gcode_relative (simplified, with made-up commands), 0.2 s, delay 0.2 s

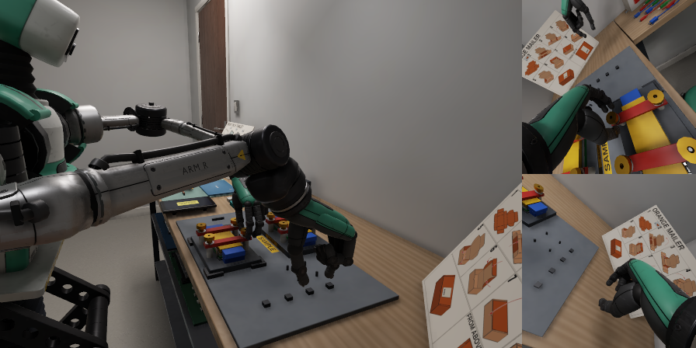R 464 -361 147, 2 0 -100, 100 1 2, 17, tips 15 24 124, 15 69 126, 6 44 74, -10 40 66, -21 39 60. L 482 -26 80, 0 -1 -100, -12 99 -1, 36, tips 15 -21 124, 24 -72 126, 6 -72 125, -10 -41 64, -22 -40 58. Base. Camera 213 -714 400, 40 89 -23, 91 -41 1

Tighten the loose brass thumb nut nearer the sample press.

T1 G91 G1 X0.0 Y0.0 Z0.0 A0.0 B0.0 C0.0 S17.2
T2 G91 G1 X0.0 Y0.0 Z0.0 A-0.1 B0.1 C14.2 S36.0
